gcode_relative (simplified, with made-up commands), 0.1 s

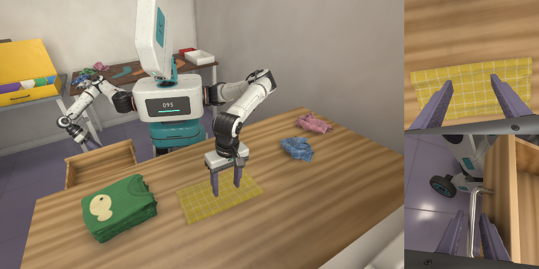R 62 -446 712, 4 55 -83, 90 34 27, 30. L 538 219 901, 0 0 -100, 37 -93 0, 71. Base. Camera 977 151 1450, -81 0 -59, 4 100 -6

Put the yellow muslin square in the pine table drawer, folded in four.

T1 G91 G1 X-1.0 Y-9.3 Z10.5
